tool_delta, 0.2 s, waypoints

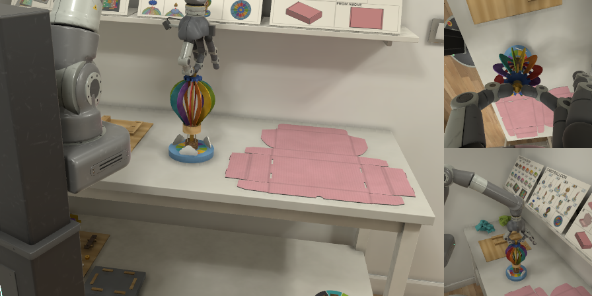R -71 390 1431, -1 100 0, 38 0 93, 13, tips 0 -20 158, 30 112 167, 0 16 160, -30 112 167. Base. Camera 666, 2 41 91, 100 -5 0

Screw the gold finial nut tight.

R499500501500500550487t500505498i500497502m500492497r500495503
